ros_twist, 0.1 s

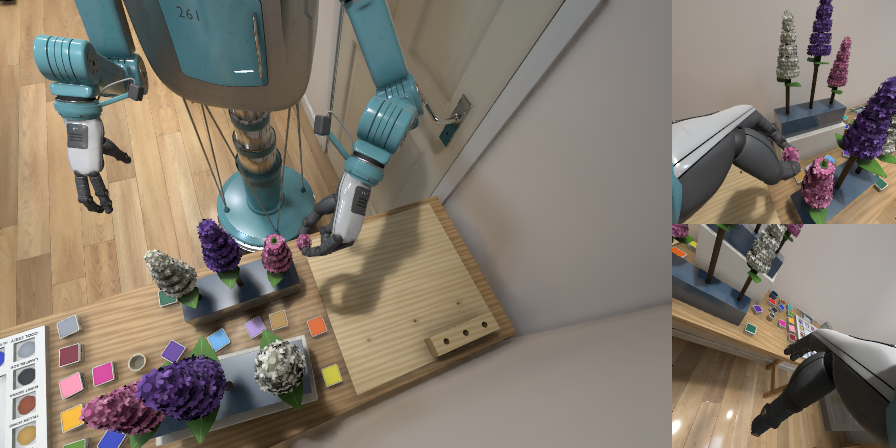R 416 -162 172, 0 0 -100, 100 0 0, 96, tips 15 -12 123, 21 106 124, 4 106 125. L 539 234 260, 19 -61 -77, -96 -30 -1, 9, tips 15 -28 124, 16 -61 125, 7 -45 63. Base. Camera 751 249 761, -45 6 -89, -7 99 10

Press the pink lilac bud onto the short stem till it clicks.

right_twist: {linear: {x: 0.000, y: 0.000, z: 0.000}, angular: {x: 0.00, y: 0.00, z: 0.00}}
right_gripper: {position: 0.096}
right_thumb: {thumb_x: 0.000, thumb_y: 0.000, thumb_z: 0.000}
right_index: {index_x: 0.000, index_y: 0.000, index_z: 0.000}
right_middle: {middle_x: 0.000, middle_y: 0.000, middle_z: 0.000}
left_twist: {linear: {x: -0.034, y: -0.037, z: 0.052}, angular: {x: -0.03, y: -0.02, z: -0.08}}
left_gripper: {position: 0.000}
left_thumb: {thumb_x: 0.000, thumb_y: 0.000, thumb_z: 0.000}
left_index: {index_x: 0.000, index_y: 0.000, index_z: 0.000}
left_middle: {middle_x: 0.000, middle_y: 0.000, middle_z: 0.000}
cmd_vel: {linear: {x: 0.000, y: 0.000}, angular: {z: 0.00}}
